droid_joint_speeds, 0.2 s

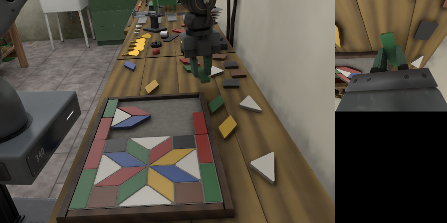R joints -26 38 86 -1 54 100, 536 228 58, 4 1 -100, 96 28 4, 25. Torso joints 329. Camera 540 -528 365, -12 86 -50, 99 10 -6

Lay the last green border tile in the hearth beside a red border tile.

[0.30, -0.44, 0.75, -0.11, -0.54, 0.07, 0.80, 0.000]
